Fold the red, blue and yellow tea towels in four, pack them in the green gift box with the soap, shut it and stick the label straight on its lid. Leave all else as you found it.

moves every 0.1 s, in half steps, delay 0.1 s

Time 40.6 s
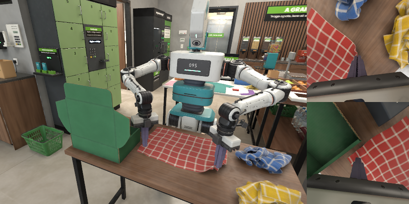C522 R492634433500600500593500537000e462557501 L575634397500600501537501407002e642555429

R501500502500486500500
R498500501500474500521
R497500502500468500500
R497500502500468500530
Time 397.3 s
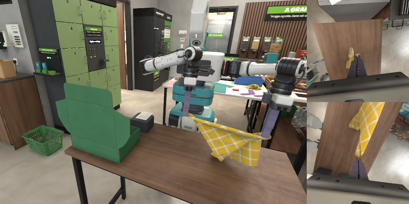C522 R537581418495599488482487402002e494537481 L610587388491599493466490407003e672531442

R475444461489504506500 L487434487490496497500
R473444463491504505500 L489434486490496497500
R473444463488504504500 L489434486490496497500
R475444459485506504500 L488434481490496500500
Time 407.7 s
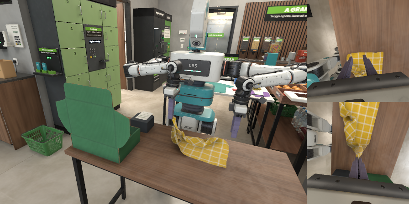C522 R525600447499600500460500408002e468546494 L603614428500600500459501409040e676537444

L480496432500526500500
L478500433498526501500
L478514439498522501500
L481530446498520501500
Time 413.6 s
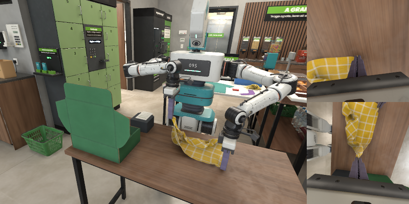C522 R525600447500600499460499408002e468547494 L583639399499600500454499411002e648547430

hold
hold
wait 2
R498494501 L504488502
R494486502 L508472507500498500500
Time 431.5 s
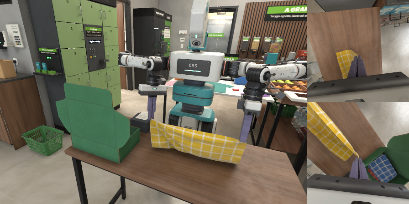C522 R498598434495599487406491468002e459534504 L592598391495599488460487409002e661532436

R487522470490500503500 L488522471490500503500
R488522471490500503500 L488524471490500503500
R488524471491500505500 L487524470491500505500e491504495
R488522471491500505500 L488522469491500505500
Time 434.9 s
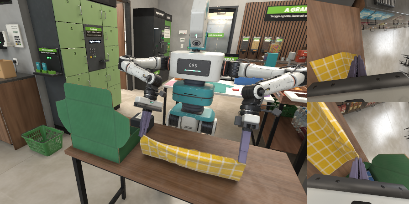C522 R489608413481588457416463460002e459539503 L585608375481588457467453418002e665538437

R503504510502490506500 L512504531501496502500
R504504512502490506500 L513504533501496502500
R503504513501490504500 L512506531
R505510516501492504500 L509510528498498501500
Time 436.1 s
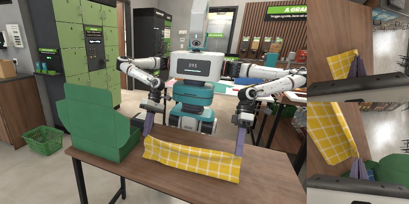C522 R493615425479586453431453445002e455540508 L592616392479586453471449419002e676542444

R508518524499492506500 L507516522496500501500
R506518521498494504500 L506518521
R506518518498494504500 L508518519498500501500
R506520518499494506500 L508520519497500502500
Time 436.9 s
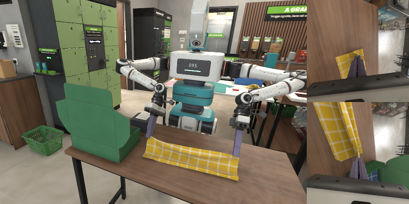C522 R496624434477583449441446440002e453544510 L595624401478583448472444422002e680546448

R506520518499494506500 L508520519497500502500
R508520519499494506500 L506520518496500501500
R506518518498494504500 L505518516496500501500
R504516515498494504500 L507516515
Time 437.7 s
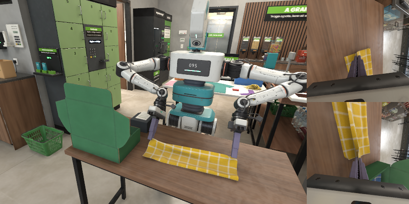C522 R498631441476580446449442436002e453549511 L597631407477581446473441424002e683549451

R504514512 L506514511
R504514512500496503500 L505512509
R505512509 L505512509498500501500
R502506506501498502500 L502508506
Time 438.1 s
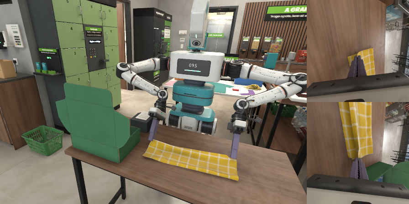C522 R499635444476580445452441435002e453551511 L598635410476580445473440425002e683550452

R501502502
hold
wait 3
R500498500500500500510 L501498502502500499510
R498498501502500499518 L501498502502500499518e496490495
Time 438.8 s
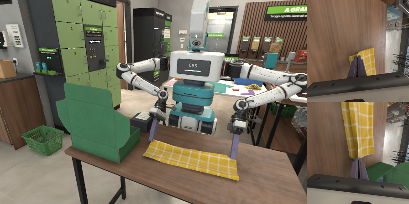C522 R500635444476580445453441435002e453551510 L599635410476580445473440425002e683551452

R500498503 L501498502500500497500e498490494
R501498502502500499519 L501498502500500497519e498498497
R502498503 L501500504502500499500
R501498504502500499500 L501498504503500500500
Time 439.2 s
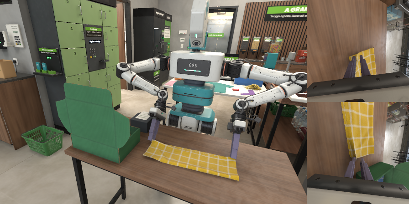C522 R500634444477581446452442434021e453551511 L599635411477581446472441424021e683549451

R502500506 L501498504
R503500508504502499500 L502500506503500498500
R508498517508506494500 L508500517509498495500
R511496524510510490500 L513496526513498495500
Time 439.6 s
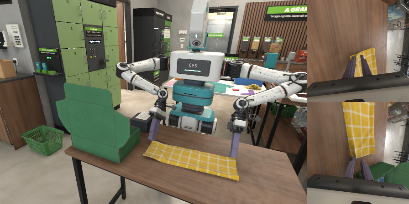C522 R500634446477583448451444433021e453550511 L599634412478583448472444422021e683549451

R513496530512512486500 L513494530515498496500
R515494532512514486500 L513494530516498495500
R513496533513514487500 L515496532516498495500
R511494530513514487504 L511494530516496495506
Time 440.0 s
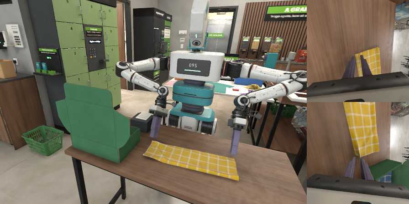C522 R503633452481588456441454434021e452549512 L602633418482588456471453417021e685548453

R508480524515518486500 L500486523518486496500
R508468519515522486507 L487476515520478497510
R505462516516524485500 L479472512522476498500
R505462516517524486510 L479472512522474498505
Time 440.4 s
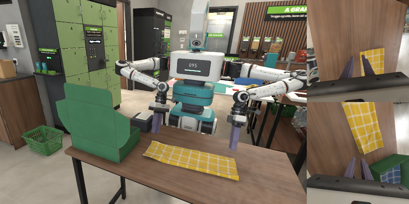C522 R505629457485594468428468439021e451546513 L602630423488594468479466409031e682546450

R505460516516524488500 L480472513520474497500
R506460518516524488504 L480472513520474497504
R505460516516524485500 L478472514522476498500
R507462515515524486500 L477470513520474500505
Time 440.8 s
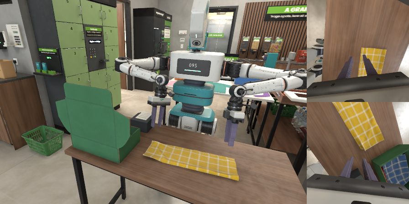C522 R506620461491598482415483451035e451542514 L597624426494598481497481402040e675543443

R503470513511528491500 L470474503513470500500e463482476
R497478510506532495500e498482504 L462480494507468499505
R495480507502532496500e498484507 L460482491504468499500
R495480507500532497504 L459480489503468500505
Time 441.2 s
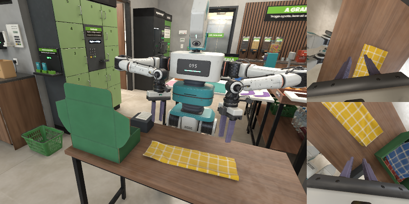C522 R507613464496600492405494469035e450539515 L591618427498600491519492402050e666540438

R495482509503534498500 L459480489503466500500
R496480508503534498500 L459480489503466500505
R495480507503534498500 L460482491503466500500
R496482508503534498500 L460482491501466502505
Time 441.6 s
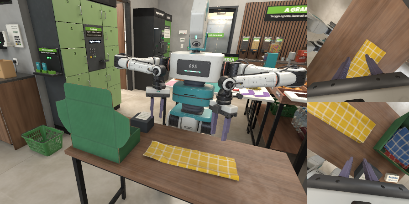C522 R506609466496600494400496495039e450537516 L581614425500600493544494410060e656538433

R496482508502534499500 L459482489502468503500e460484488
R496480508502532499503 L460482491504468502505e460486488
R496480508502532496500 L460480491503466500500e459490489
R496482508502534496500 L460482491503466500505
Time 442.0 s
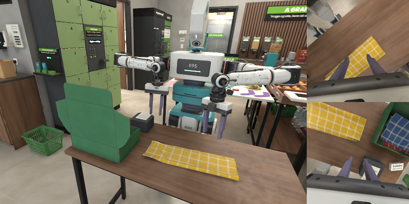C522 R505604468497600497402497521042e449534517 L572609423500600496565497424070e647536430

R495482509503534498500 L459480489503466500500
R496480508503534498503 L457480490503466500505
R496480508502532496500 L460482491503468500500
R498482507500530497500 L463482491501470502500
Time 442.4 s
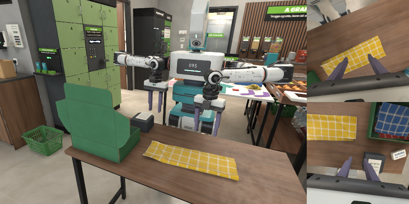C522 R504600469499600499411499546045e448533519 L563605421501600499583498444080e637534428

R498488504502520499500 L475488494501482502500
L492496499501494502500
hold
hold
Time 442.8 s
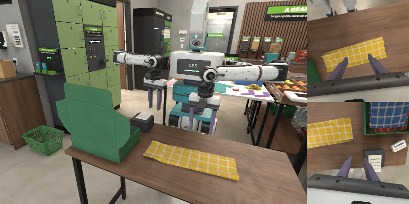C522 R504597470500600500419500558045e448532521 L558602420501600500590499457080e632533427

L491526495500498500500
L480550490500494500503
L473560488498492501500e472522497
L473558491498492501500
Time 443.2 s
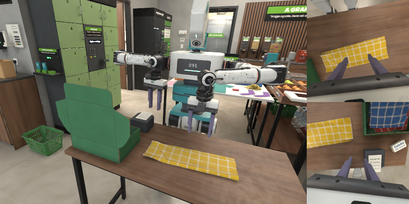C522 R504597470500600500419500558045e448532521 L556608419501600500591499459080e630536427

L475558491498492501500
L476558488498492501503
L474558490500494500500
L475556491500494500500
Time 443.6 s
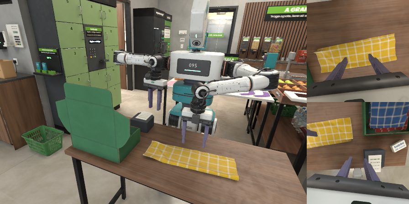C522 R504597470500600500419500558045e448532521 L549623416501600500594499466084e621544427

L485544494498496501500
L496532498
L502526499
L500526500e496506501
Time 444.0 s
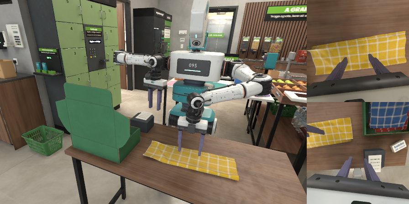C522 R504597470500600500419500558045e448532521 L547631415500600500595500468084e619548427

L500526500
L500524500
L500516500
hold
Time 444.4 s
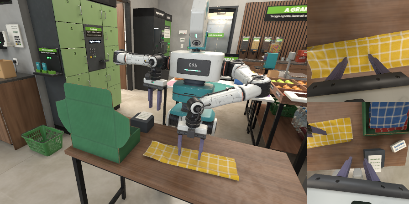C522 R504597470500600500419500558045e448532521 L547637415500600500595500468084e618550427

hold
hold
L500504500
L500508500
L500510500
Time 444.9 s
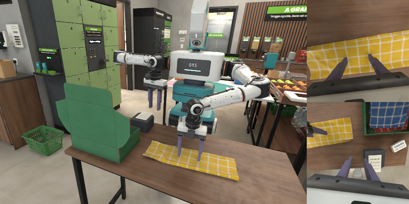C522 R504597470500600500419500558045e448532521 L547638415500600499595500468084e618550427

L500508500
L500508500
L500510500
hold
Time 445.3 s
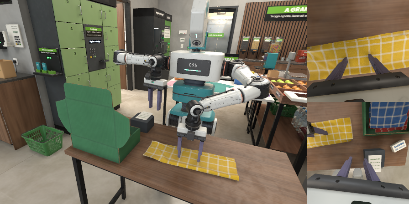C522 R504597470500600500419500558045e448532521 L547639415500600499595500468083e618551428

L501510502500500500494
hold
L501510502502500499494
hold
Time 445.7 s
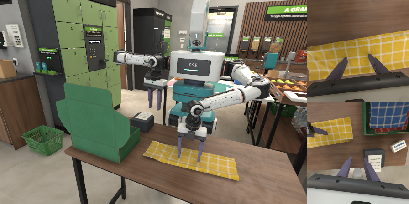C522 R504597470500600500419500558045e448532521 L547639415500600499595500468083e618551428

hold
L501510502500500500497
hold
hold
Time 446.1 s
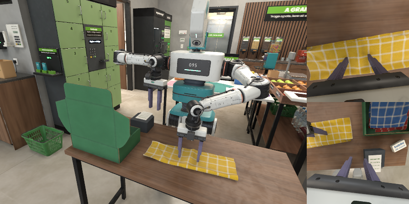C522 R504597470500600500419500558045e448532521 L546639415500600499595500468075e618552428

hold
hold
L501508502500500500495
hold
L503510500502500499493
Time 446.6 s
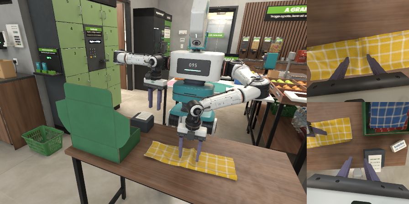C522 R504597470500600500419500558045e448532521 L546639415500600499595500468070e618551428

hold
L501510502500500500497
hold
L503510500500500500495
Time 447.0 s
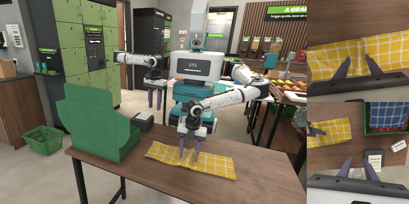C522 R504597470500600500419500558045e448532521 L546639415500600499595500468061e618552428

hold
L503510500502500499493
hold
L501510502500500500497
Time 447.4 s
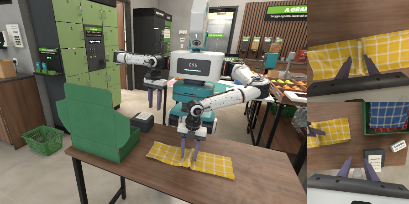C522 R504597470500600500419500558045e448532521 L546639415500600500595500468050e618552428

hold
L501510502500500500495
hold
L501510502502500499492
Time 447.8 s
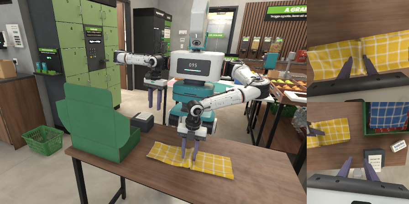C522 R504597470500600500419500558045e448532521 L546639415500600499595500468043e618552428

hold
L503508500500500500493
hold
L503510500502500499492
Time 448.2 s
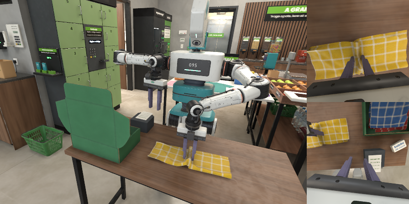C522 R504597470500600500419500558045e448532521 L546639415500600499595500468028e618552428

hold
L501510502500500500493
hold
L501512502500500500493
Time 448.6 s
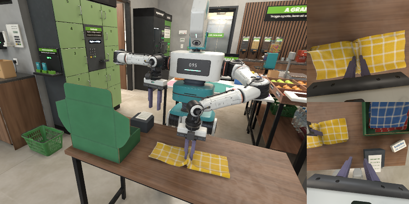C522 R504597470500600500419500558045e448532521 L546639415500600499595500468015e618552428

hold
L501510502
L501510502502500499500
hold
